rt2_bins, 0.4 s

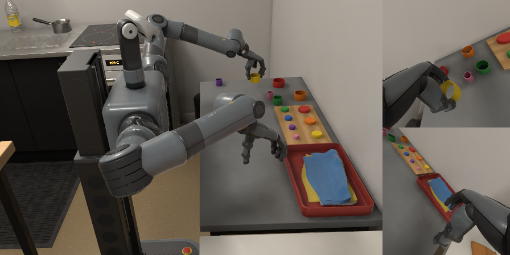R 425 -190 179, -1 0 -100, 95 32 -1, 79, tips 16 -1 124, 28 95 125, 6 95 124, -17 95 121. L 514 573 106, -1 0 -100, -91 -41 1, 42, tips 17 -16 124, 26 -75 125, 6 -74 125, -14 -42 56. Base. Camera 268 -1098 829, -4 86 -51, 100 1 -7

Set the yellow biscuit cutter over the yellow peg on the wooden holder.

0 128 128 128 128 128 128 44 128 128 128 128 128 128 128 128 128 128 128 128 156 68 130 128 127 119 181 128 128 128 128 128 128 128 128 128 128 128 128 128 128 128
